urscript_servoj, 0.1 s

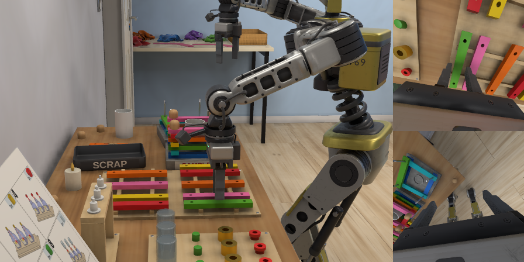R joints 104 20 -85 97 -76 98 -101, 402 -30 243, 0 0 -100, 0 -100 0, 110. L joints 75 129 -102 99 96 -65 1, 91 624 48, 0 0 -100, 56 -83 -1, 32. Torso joints 369. Base. Camera -416 1614 509, 48 -83 -28, -87 -50 1
servoj([1.8155, 0.3492, -1.4803, 1.6938, -1.3187, 1.7119, -1.7682]) # right
rq_move(0) # right
servoj([1.3127, 2.2549, -1.7861, 1.7263, 1.6718, -1.1391, 0.0228]) # left
rq_move(181) # left
set_torso([0.369])
set_base([0.000, 0.000, 0.0000])

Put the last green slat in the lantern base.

servoj([1.3252, 2.2292, -1.8462, 1.7066, 1.6634, -1.0908, 0.0252]) # left
